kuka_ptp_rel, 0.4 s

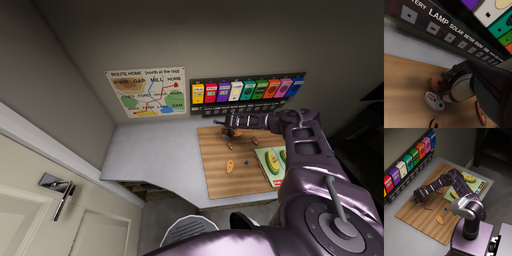R joints 73 53 -112 77 39 -50 103, 541 -380 65, 0 1 -100, 72 -69 -1, 27, tips 13 21 107, 20 61 105, 3 61 105, -11 71 102, -23 73 92. Torso joints 787. Base. Head -17 50. Camera 125 -26 684, 61 -19 -77, -29 -96 0

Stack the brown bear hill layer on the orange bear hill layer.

PTP_REL {A1 1.16, A2 13.43, A3 -0.12, A4 10.74, A5 0.11, A6 -5.60, A7 7.75}
GRIP(12.6)
SET_torso({t1 1.3})
